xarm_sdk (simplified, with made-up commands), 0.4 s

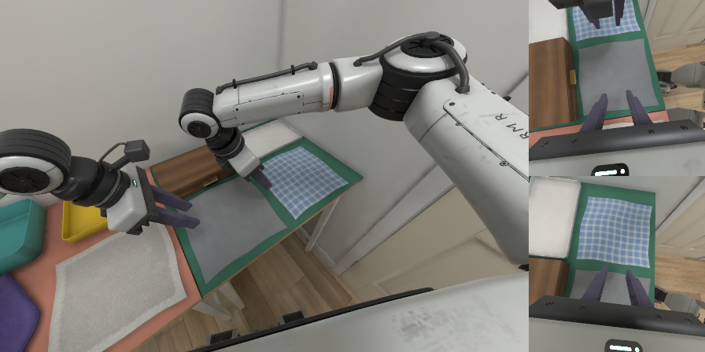R 470 -78 882, 16 -41 -90, -93 -36 0, 44. L 393 116 885, 16 -41 -90, -93 -37 0, 44. Base. Head -12 48. Camera 147 -16 1260, 65 -14 -74, -21 -98 0
right.set_servo_cartesian([469.5, -77.6, 881.6, 179.9, -26.1, -68.7])
right.set_gripper_position(291)
left.set_servo_cartesian([392.8, 115.9, 885.0, 179.9, -25.9, -68.0])
left.set_gripper_position(293)
base.move(0.0, 0.0, 0.0)
head.move(-12.0, 48.1)

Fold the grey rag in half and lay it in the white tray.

right.set_servo_cartesian([469.3, -71.9, 844.4, 179.9, -26.0, -68.2])
left.set_servo_cartesian([390.8, 120.9, 846.3, 179.9, -25.9, -68.0])
head.move(-12.1, 48.0)
